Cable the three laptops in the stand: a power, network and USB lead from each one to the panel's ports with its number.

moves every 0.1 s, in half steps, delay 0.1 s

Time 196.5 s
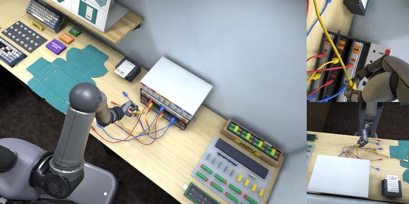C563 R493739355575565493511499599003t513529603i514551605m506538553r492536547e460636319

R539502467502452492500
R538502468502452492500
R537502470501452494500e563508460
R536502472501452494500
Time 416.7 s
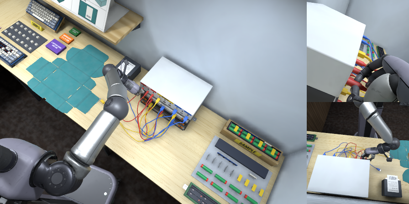C563 R497738386544588519568481429000t513530590i515547592m505537553r491536547e476673329

Rt499497499i499504500
Rt499496500i499504500
Rt501495500i499506499m500499504r500499504
Rt502497500i500504499m500500505r500497505
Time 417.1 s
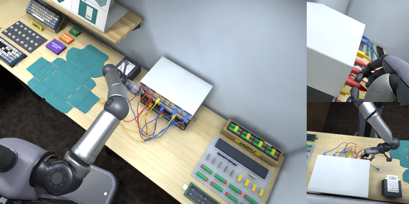C563 R497738385544588519568481429004t512527590i515550592m505537553r491536547e476673328

Rt502499500m500500505r500498506
Rm500500505r500499505
Rm500500504
R496492498m500500504r500500503
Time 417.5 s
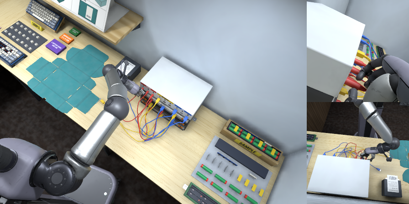C563 R497738385544588519568481429009t514524590i515555591m505537558r491534552e476673328

R496486495i500499500
R491476491
R489468487
R486460481t501500500e506462489
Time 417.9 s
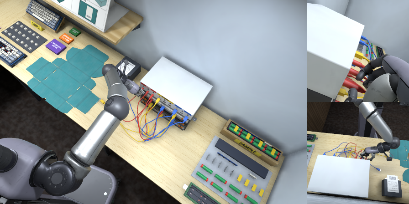C563 R497737385544588519568481429009t514524590i515554591m505537562r491534556e476672328

R481456476e500448488
R480458475e495444488
R480462478e491450491
R488472484e492464493
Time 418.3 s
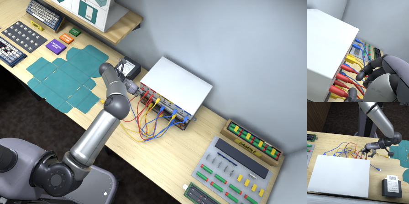C563 R495731382544588519568481429009t515524590i515554591m505537562r491534556e477664326

R493484492e495482497
hold
hold
hold
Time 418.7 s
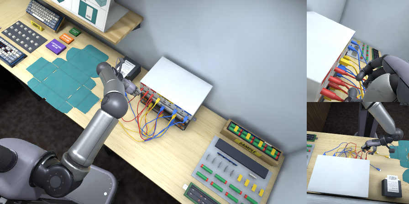C563 R493727379544588519568481429009t515524590i515554591m505537562r491534556e476660325

Rt500500501i500501502
Rt500494507i498508509
Rt499482514i497521514
Rt499472513i498530511
Rt500472507i500526504
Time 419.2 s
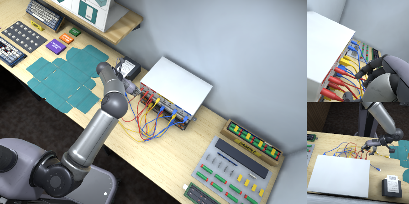C563 R493727380544588519568481429025t515514601i512568604m505537562r491534556e476660325

Rt499481500i501515498
Rt499490498
hold
Ri500501500
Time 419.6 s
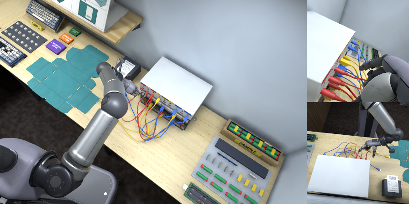C563 R493727380544588519568481429059t514491604i513588604m505537562r491534556e476660325

hold
hold
R485504494502490501500t500508502i500488502
R469510490502480501500t500512501
R451518485504468502500t500512501i500489501
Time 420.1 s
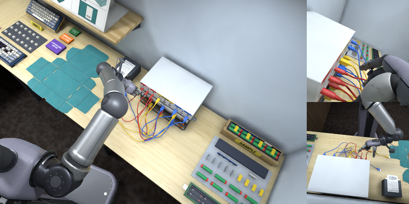C563 R493727379544588519568481429059t513490603i513587604m505537562r491534556e476660325

R440522481505462503500t500511500i500489500
R431528476504456505500t500511500i500489500
R429532475504454505500t500512500i500489500
R429536472504454505500t500511500i500489500
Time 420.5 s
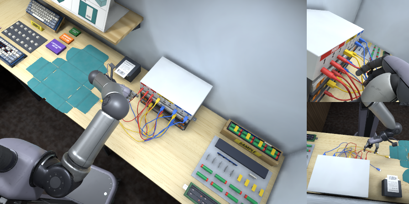C563 R484731377538588530581484444036t513505605i513571606m505537562r491534556e477657323

R430540470503454506500t500509500i500490500
R432542470502454505500t500509500i500494500
R436544471502454505500t500503499i501493498
R440546472502454505500t501519495i503478493m500500498r500500498
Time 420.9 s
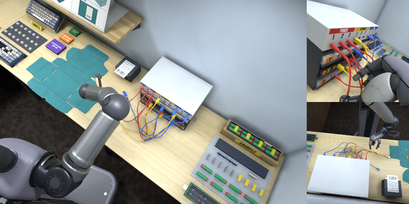C563 R473737373527588539593487465020t513516605i513560606m505537562r491534556e478656322

R445550472502454505500t500502499i500496499m500499500r501500500
R451552473501452507500t501516496i502487496m500500498r500500498
R458554472501452507500t499493502i498512503m500500501r500500501
R466554474501454507500t499494502
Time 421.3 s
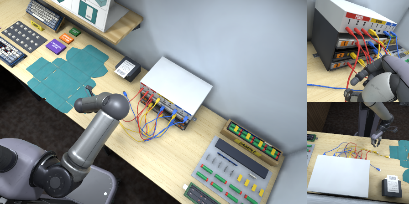C563 R462746368511588546599490494003t513527603i514548603m506537562r492534555e478658323

R472554476501454507500
R479556479499454506500i499505501
R486558481499454506500
R494558483499454506500
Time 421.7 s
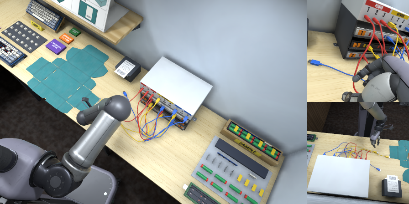C563 R457754365497588547598494518013t512522604i513557605m506537562r491534555e479661323

R499558486499454506500e527532488
R505556487499454506500
R510554490497456505500
R512546491498462504500
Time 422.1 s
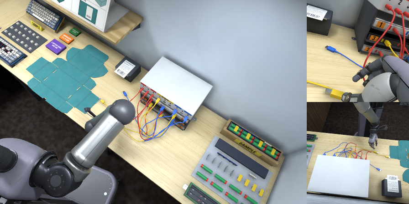C563 R456765362480588543589498546014t512520605i513558605m506537562r491534556e483666322

R511536492498470504500
R506522497499482502500
hold
hold
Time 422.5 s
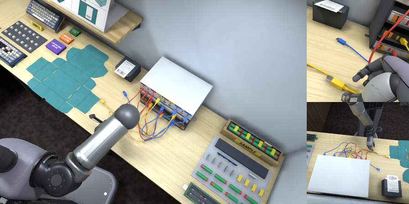C563 R458772361470588537579500562014t512520605i513558605m506537562r491534556e486670319

hold
R498498499
hold
R495504509
R488514525500498500500
R486522533
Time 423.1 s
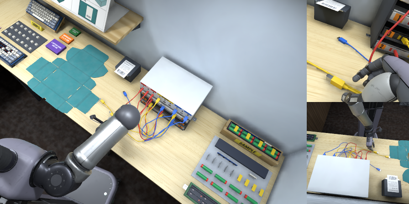C563 R458773361470588537578500563014t512520605i513558605m506537562r491534556e486670320

R486524529
R491524516
R493518505
R493512496
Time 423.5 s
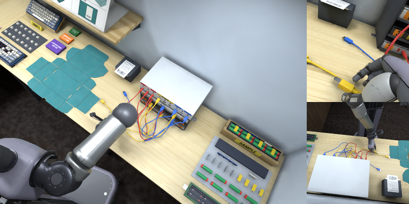C563 R456776365469588537577500564014t512520605i513558605m506537562r491534556e484674323

R489506494
R489504491
R489502491
R490502492
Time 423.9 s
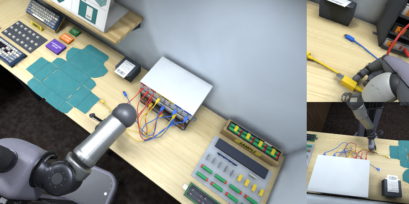C563 R455779365469588537577500563014t512520605i513558605m506537562r491534556e483676323

R493504496
R496506498
hold
hold
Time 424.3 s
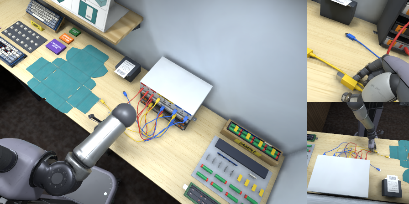C563 R454779364469588537577500563014t512520605i513558605m506537562r491534556e483676324

hold
R498498499
R496492498
R495492497
R493494496
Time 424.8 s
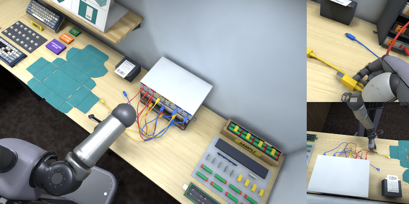C563 R454779364469588537577500563014t512520605i513558605m506537562r491534556e483676324

R491496495
R491498495
R493502496
R495506497
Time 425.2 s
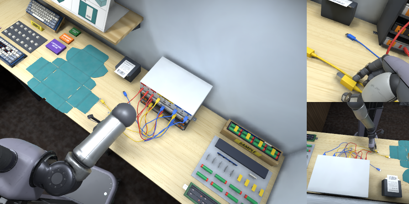C563 R453778364469588537577500563014t512520605i513558605m506537562r491534556e483676324

R498506499
R499506502
hold
hold
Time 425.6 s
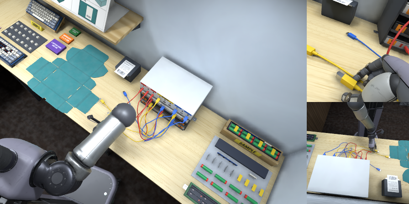C563 R453779363469588537577500563014t512520605i513558605m506537562r491534556e482677324

R498500499
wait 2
Rt500506500i500496500
hold
Rt500506500i500495500
Rt499506500i500495500
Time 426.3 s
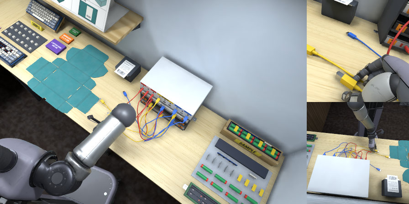C563 R453780363469588537577500563012t513522605i513556605m506537562r491534556e482677324

Rt499505500i500495500
Rt499505500i500495500
Rt500506499i501495500
Ri501496499
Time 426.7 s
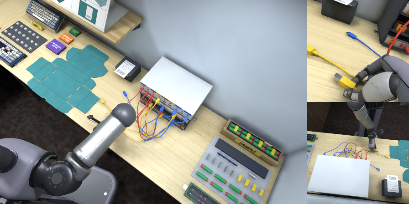C563 R453779363469588537577500563003t513528605i513551606m506537562r491534556e482677324

Rt500514495i502488495m500500498r500500498
Rt501521491i503481491m500500497
Rt501513495i502488495r500500497
Rt501510496i500490496m500500497
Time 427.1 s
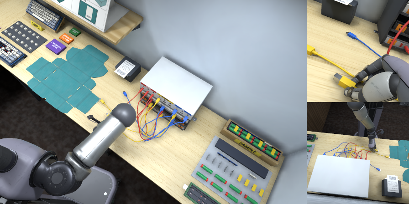C563 R453780363469588537577500563001t513530605i513549605m506537561r491534555e482677324

R498496499i496489496m500500497r500500498
R498490499t503509497i499489496r500500498
R498478499i500490496m500500497r500500498
R498464499t503510497r500500498
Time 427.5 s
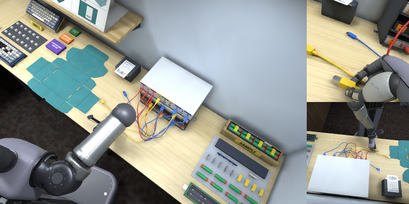C563 R453779363469588537577500563001t512530604i514550605m506537557r491534552e482677324

R496460498501506498500
R493464492500516500500m500500498r500501498
R490472490500530500500
R489476487500538500500
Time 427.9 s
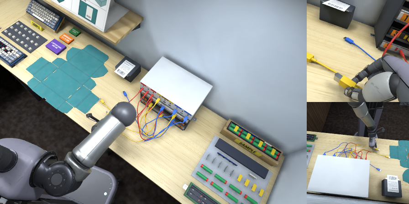C563 R453774363471588538579500561001t514530604i513550605m506537555r491534550e483672323

R487476482500544500500m500501498r500501498
R489476478500546500500
R488476473500548500500
R489474471499548497500
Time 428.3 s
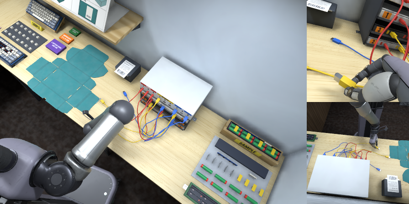C563 R452770360480588544591501541001t514530604i513550605m506538553r491536548e481672325

R490474469498548499500
R493472467500546500500
R495468463500546500500
R500466459500546500500
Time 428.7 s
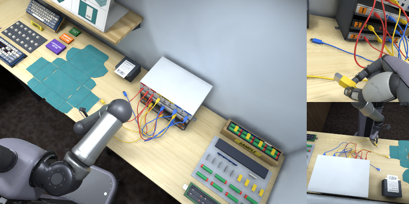C563 R451765356493588547599500514001t514530604i513550605m506538553r491536547e479673326

R504464456500548500500e510506494
R510462453500548500500e516508488
R521456450501548498500e524498481
R533452448501548498500e523472479
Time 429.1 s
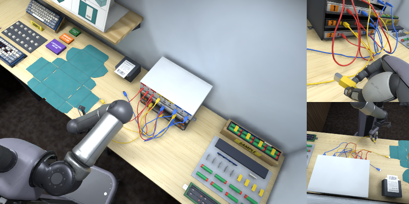C563 R452760348506588547599501486001t514530604i513550605m506538553r491536547e480674326

R555446450500546500500t501512496i502488496e529450464
R578442454498544499500t502515495i503486495
R597442465498538499500t502517494i503484494
R611444477500530500500t501514495i502486495
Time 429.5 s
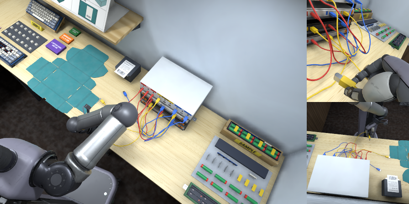C563 R461751340519588544592500461001t514530604i513550605m506538553r491536547e486668320

R618450492500524500500t501509497i500490496
R622456506500518500500
R625462518500512500500
R626464528499508497500
